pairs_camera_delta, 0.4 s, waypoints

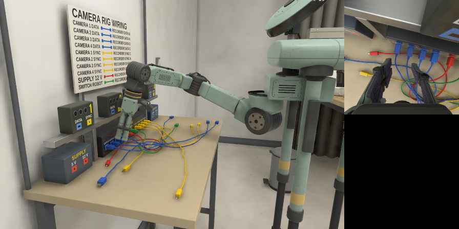R -189 73 949, -27 94 23, 3 -23 97, 49. Base. Camera 381, 0 -97 -23

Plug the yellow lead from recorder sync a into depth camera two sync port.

position x=+22 y=+8 z=-46 rotation rx=-0.2 ry=-27.3 rz=-6.4 grip=+7
